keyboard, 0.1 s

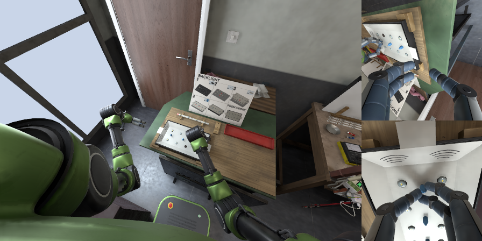R 96 817 400, 0 100 0, -37 0 -93, 0, tips 0 -8 144, 12 13 147, -12 0 143. L -254 745 496, 69 72 10, -65 54 54, 26, tips 0 22 145, 12 -21 147, -12 -21 147. Base. Camera 1710, 0 82 58, 100 0 0

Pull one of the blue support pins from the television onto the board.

R> d1 r5 w1
